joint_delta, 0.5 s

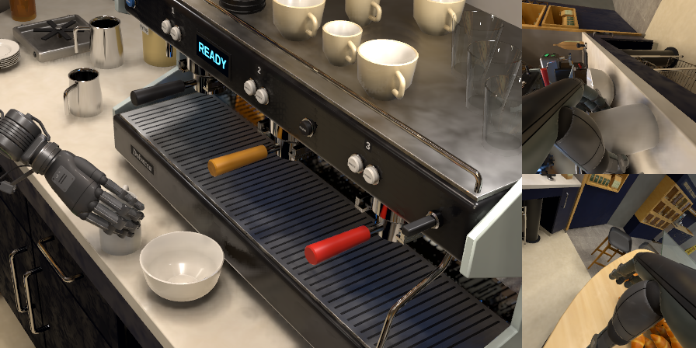R joints 41 71 119 72 -103 39, 568 -452 389, 0 0 -100, 100 0 0, 114, tips 18 -13 147, 25 124 148, 5 125 149, -15 125 145, -33 123 122. L joints 22 17 98 -17 -71 -25, 715 466 56, 18 75 -64, -97 23 0, 73, tips 18 -9 148, 25 -100 149, 5 -100 149, -15 -100 145, -33 -104 131. Torso joints 830. Camera 1886 -228 1041, -62 56 -55, 65 76 4

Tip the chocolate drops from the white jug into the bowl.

L500500500500500500480t500488500i500503500m500507500r500507500l500497499
